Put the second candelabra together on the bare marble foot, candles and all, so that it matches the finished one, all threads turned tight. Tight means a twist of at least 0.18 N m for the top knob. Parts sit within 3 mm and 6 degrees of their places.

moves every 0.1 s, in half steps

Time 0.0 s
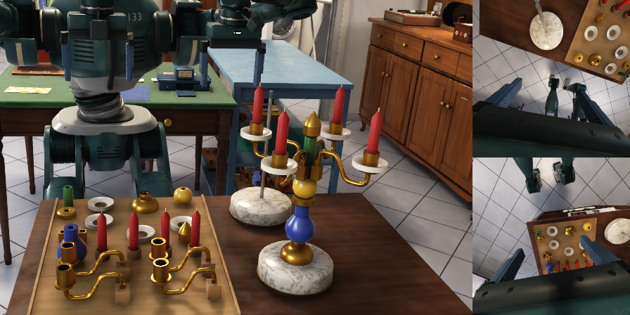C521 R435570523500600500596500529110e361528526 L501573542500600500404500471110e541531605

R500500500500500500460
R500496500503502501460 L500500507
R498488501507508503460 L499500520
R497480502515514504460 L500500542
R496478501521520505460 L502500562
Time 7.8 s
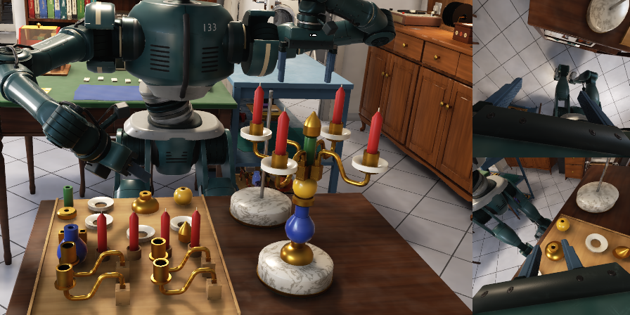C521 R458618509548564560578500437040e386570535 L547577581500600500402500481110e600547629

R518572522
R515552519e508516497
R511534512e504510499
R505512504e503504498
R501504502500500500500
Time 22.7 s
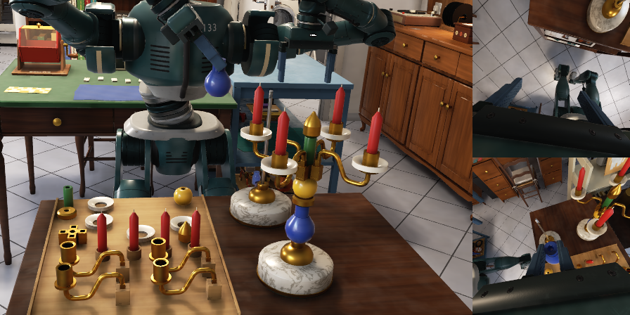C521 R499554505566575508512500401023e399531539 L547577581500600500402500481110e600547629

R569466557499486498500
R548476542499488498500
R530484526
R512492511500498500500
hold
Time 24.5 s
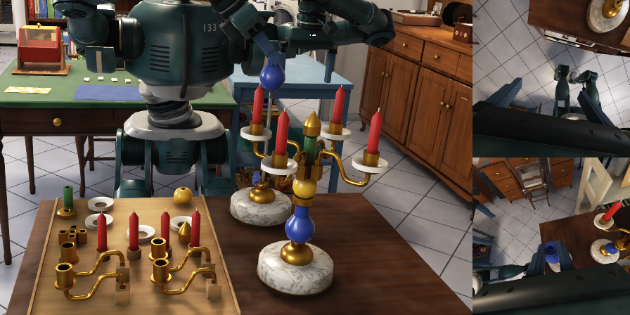C521 R524554515567573513519500402023e420529539 L547577581500600500402500481110e600547629

R500526500
R498536501e491508494
R500562500e488522489
R500580500e485532486
R500592500e487536485
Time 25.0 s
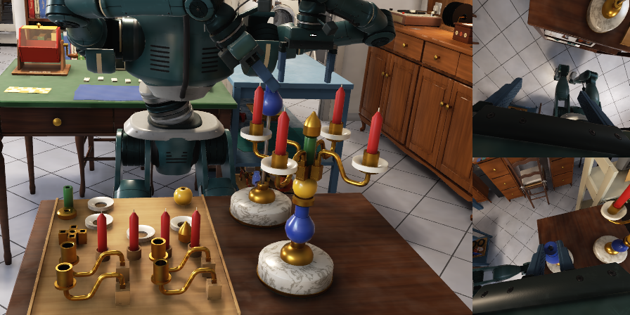C521 R524569516567573513519500402023e418534536 L547577581500600500402500481110e600547629

R502596499e490540485
R502598499e495542486
R502598499e496544488
R502594499e499544488
R501584497e499540491
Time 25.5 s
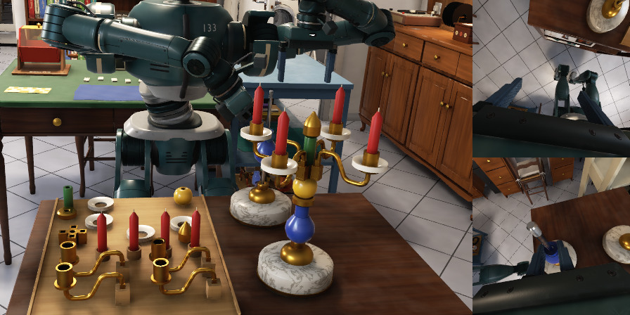C521 R524595516566574513519500402023e416546532 L547577581500600500402500481110e600547629

R501566497e503532493
R502546499
R502528499
R502518499
R502510499
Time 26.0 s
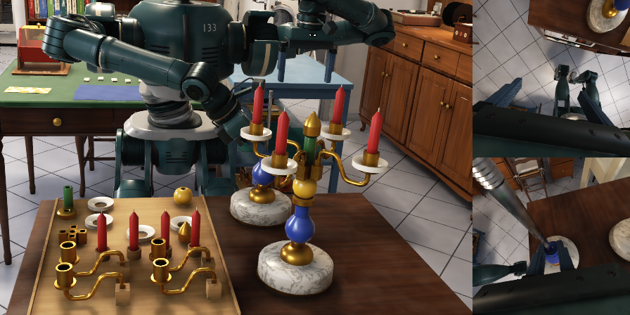C521 R523605516566574513519500402023e417552531 L547577581500600500402500481110e600547629

hold
hold
R502502499500500500513
hold
hold
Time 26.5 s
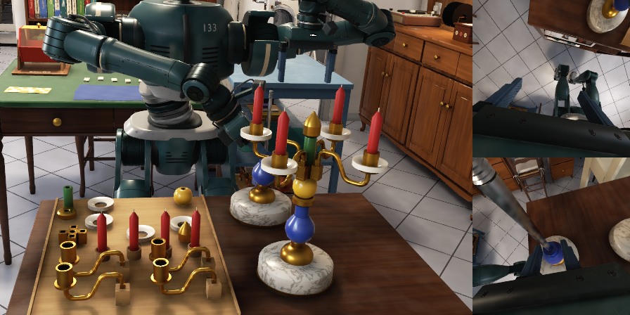C521 R524606516566574513519500402036e417552531 L547577581500600500402500481110e600547629

R500498500
hold
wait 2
R488494496
R471488493
R443482488
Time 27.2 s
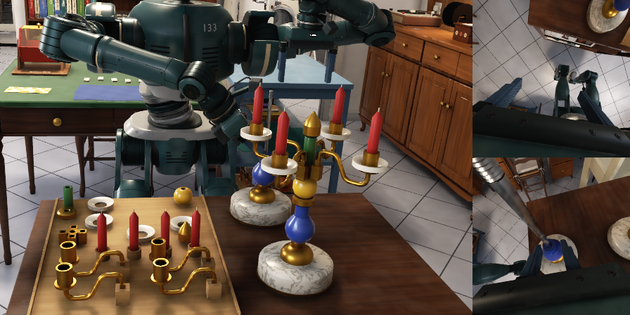C521 R521604515566574513519500402036e414551531 L547577581500600500402500481110e600547629

R422480486501500497511
R403490479501498497500
R395508478501496497500
R392518477502496496500e408520518
R392520480502498496500
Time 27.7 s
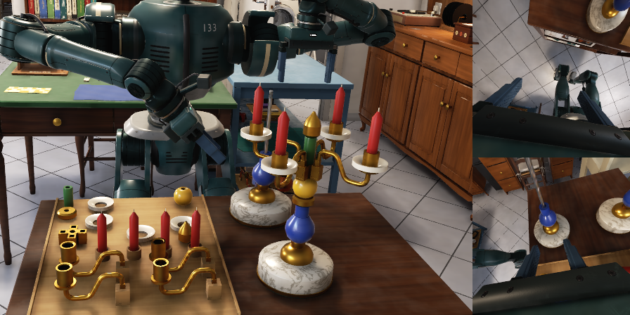C521 R495604510568572514521500402047e390554534 L547577581500600500402500481110e600547629

R393520479501498497500
R392522477501496497500
R393520479502496496500
R393520479502496496500
R392520477501496497500
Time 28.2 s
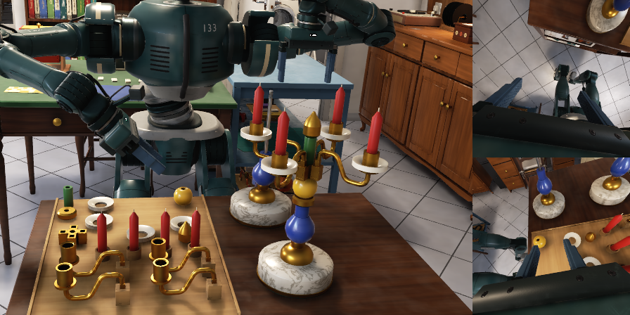C521 R466609505570569517523500403047e370561543 L547577581500600500402500481110e600547629

R394520476501498497500e449516532
R392520477501498497500e455508533
R393520479502496496500
R393522479502496496500
R395522478501498497500
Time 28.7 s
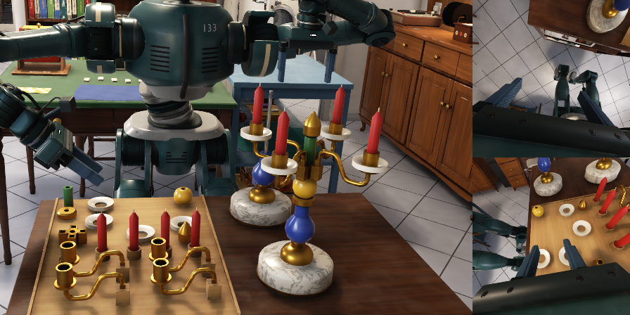C521 R436615499572566520526500403047e358565552 L547577581500600500402500481110e600547629

R401518480501498497500
R413516483501498497500
R435514487501498497500
R463508492
R482504495
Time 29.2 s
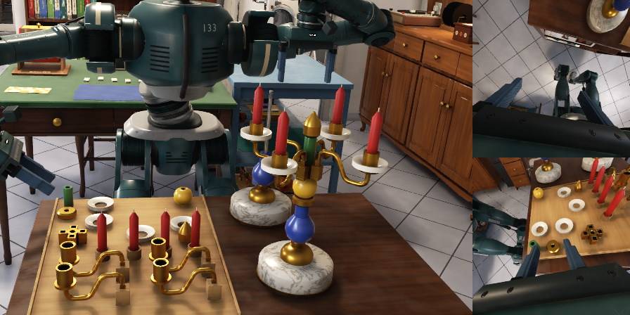C521 R416619495574564521528500404047e356568555 L547577581500600500402500481110e600547629

hold
hold
hold
hold
R506508501
R509518503
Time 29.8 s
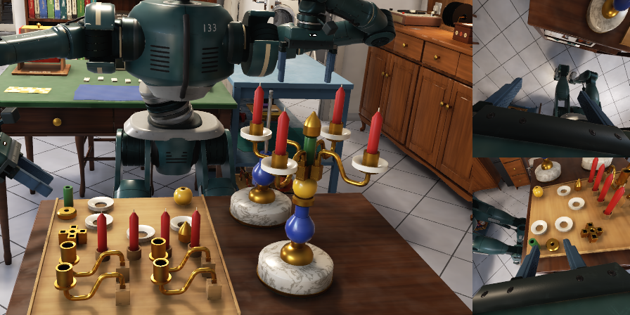C521 R416620495574564521528500404047e356569554 L547577581500600500402500481110e600547629

R519536506e508506490
R527548508
R529552507
R526546506
R521534505
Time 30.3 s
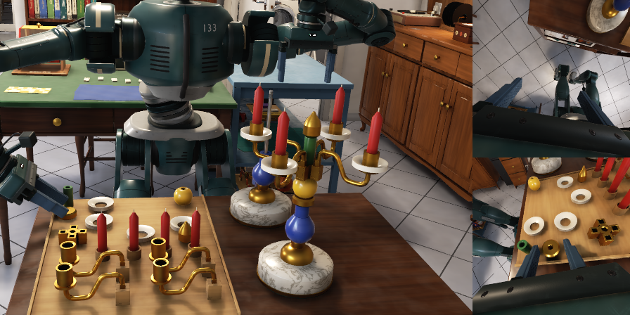C521 R423632497574564521528500404047e358572552 L547577581500600500402500481110e600547629

R512522504
hold
hold
R500500500500500500460
R500500500500500500460
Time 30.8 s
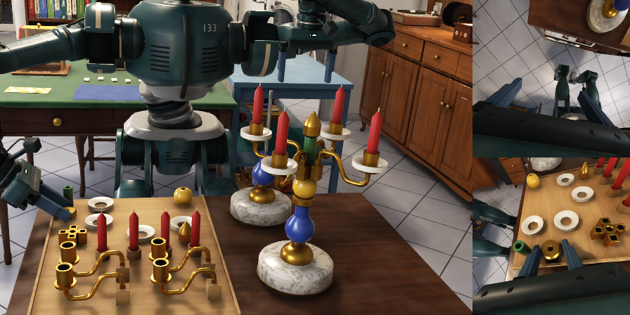C521 R424634497574564521528500404038e359573552 L547577581500600500402500481110e600547629

R500500500500500500460
R500500500500500500490
R500500500500500500490
R500500500500500500490
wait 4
R500486500
R504472499
R517450496
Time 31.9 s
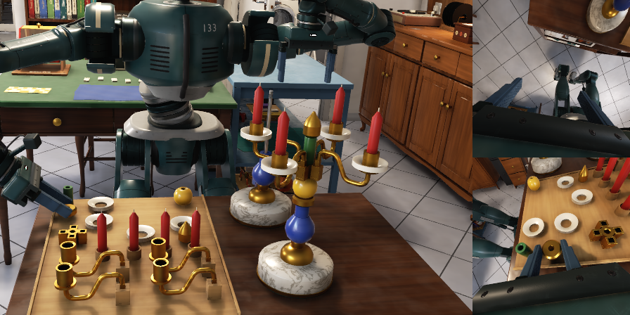C521 R424631497574564521528500404037e358572552 L547577581500600500402500481110e600547629

R534434493
R559430491500502500500
R580434486e528472473
R588438483502502499500
R589438485
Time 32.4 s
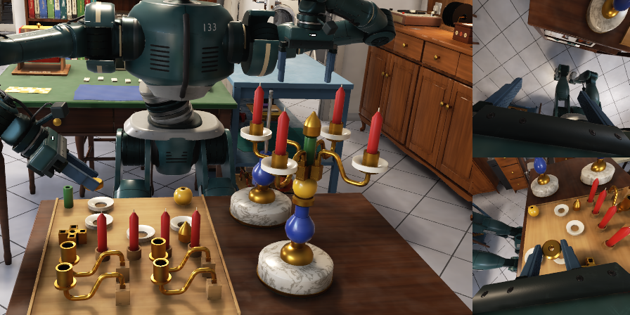C521 R441613494574564520526500404037e364566547 L547577581500600500402500481110e600547629

R590438489500502500500
R588438493500504500500
R589438499
R588436505e544464479
R588434512500502500500
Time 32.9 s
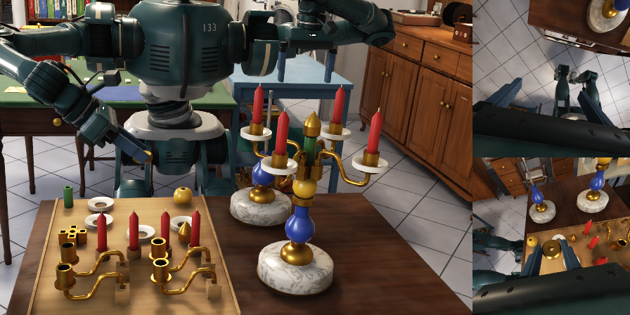C521 R465596492574564519524500403037e376558539 L547577581500600500402500481110e600548629

R585436517500504500500
R583438525
R580438532499502498500
R581436536500502500500
R579438540500502500500
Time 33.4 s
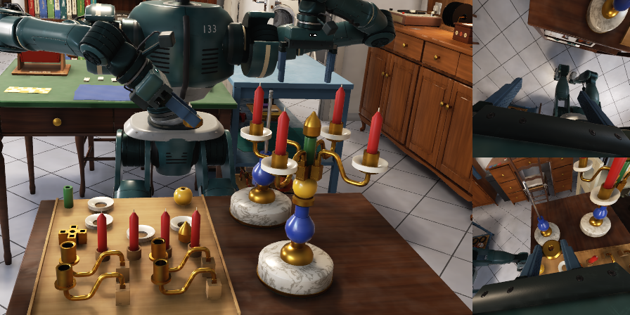C521 R488579499575564517522500402037e388549536 L547577581500600500402500481110e600548629

R578438546500502500500
R575440548500504500500e543448502
R571444546
R562452540
R544464528
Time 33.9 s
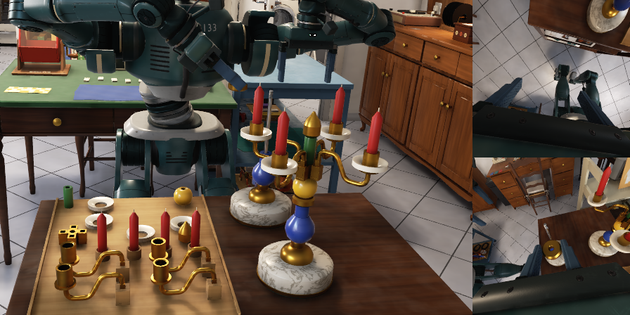C521 R508564511575565515520500402037e400537536 L547577581500600500402500481110e600547629

R526476516499502498500
R512488506
hold
R500500500
hold
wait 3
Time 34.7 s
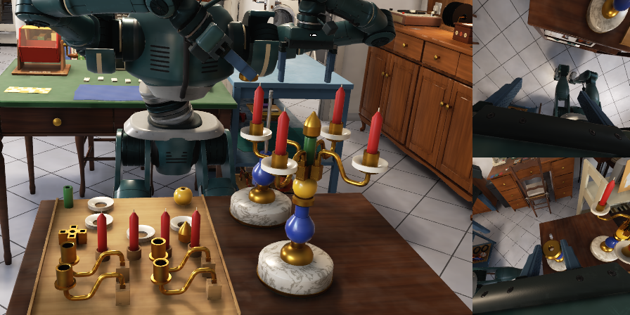C521 R511561513575564514519500402037e402535536 L547577581500600500402500481110e600547629

R512500504
R529500507501500502500
R548502510
R557504512499500503500
R543512509
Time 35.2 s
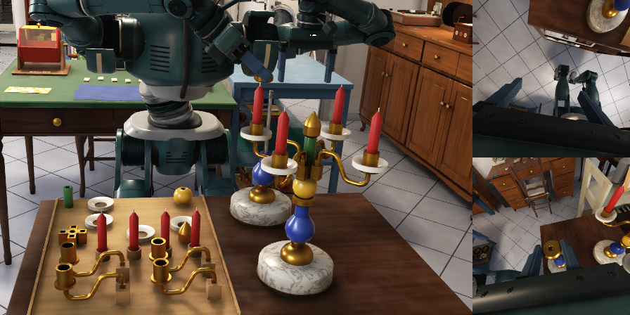C521 R520561515574565515519500402037e411534536 L547577581500600500402500481110e600547629

R523520506
R508522502
R501520502
R500524500
R499530498
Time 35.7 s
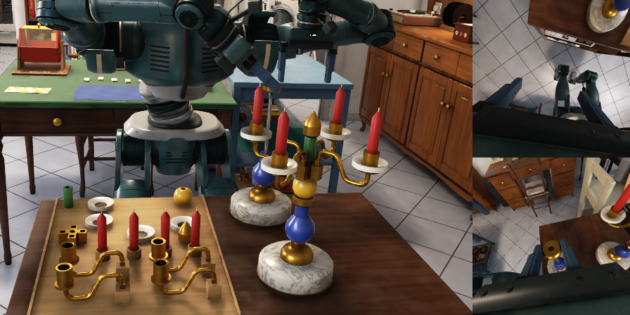C521 R523566516574565514519500402037e413536535 L547577581500600500402500481110e600547629

R500552500
R500566500
R502580499e500530490
R502584499
R502582499
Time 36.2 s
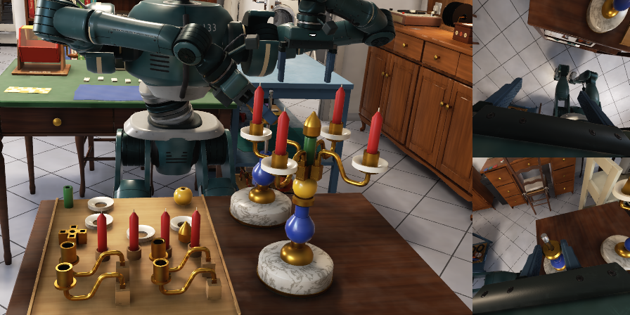C521 R523585516574565515519500402037e412544533 L547577581500600500402500481110e600547629

R502574499
R502554499
R502534499
R502522499
R502518499
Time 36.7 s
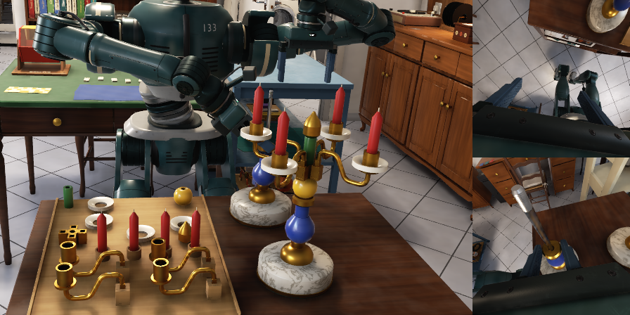C521 R523599516574566515519500402037e412551531 L547577581500600500402500481110e600547629

hold
hold
R502502499500500500513
hold
hold
